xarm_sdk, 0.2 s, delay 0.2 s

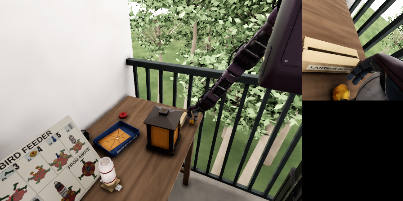R 382 -375 803, 0 0 -100, 82 -57 0, 33, tips 12 16 105, 20 62 106, 5 62 105, -9 34 56, -18 33 50. Base. Camera 131 436 1450, 47 -71 -53, -84 -54 -4
arm.set_servo_cartesian([381.6, -375.0, 803.1, 180.0, -0.1, 55.0])
arm.set_gripper_position(352)
arm.move_thumb(12.4, 15.9, 104.5)
arm.move_index(19.9, 61.9, 105.5)
arm.move_middle(5.1, 61.9, 105.4)
arm.move_ring(-8.7, 33.9, 55.9)
arm.move_little(-17.7, 32.7, 50.2)
base.move(0.0, 0.0, 0.0)

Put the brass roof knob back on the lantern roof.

arm.set_servo_cartesian([380.4, -374.4, 781.9, 179.8, -0.2, 55.0])
arm.set_gripper_position(102)
arm.move_thumb(12.5, 22.0, 104.5)
arm.move_index(19.9, 55.7, 104.5)
arm.move_middle(5.1, 55.7, 104.4)
arm.move_ring(-8.7, 33.9, 54.9)
arm.move_little(-17.3, 32.6, 50.2)
